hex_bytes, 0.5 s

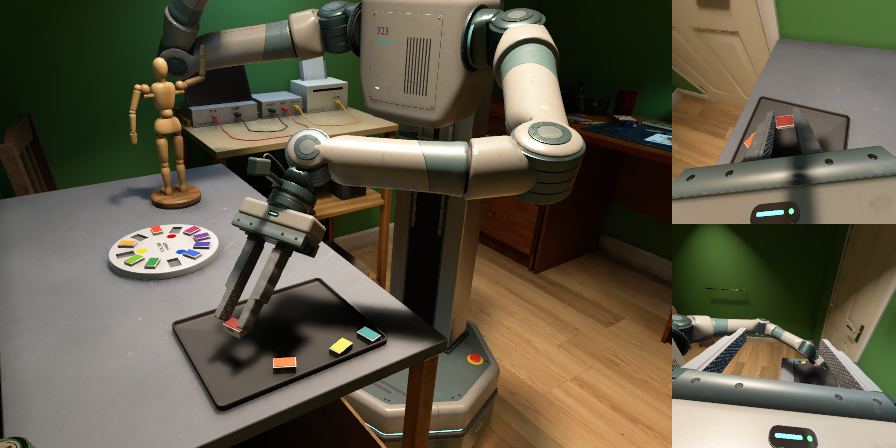R -113 -35 1095, 54 22 -81, -84 10 -53, 128. L -134 423 595, -39 71 -58, -83 1 56, 31. Base. Camera 495, 1 42 91, 100 -1 0

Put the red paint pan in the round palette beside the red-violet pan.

7FF8017FC800800800000665D4061A591810A68CE5800800800
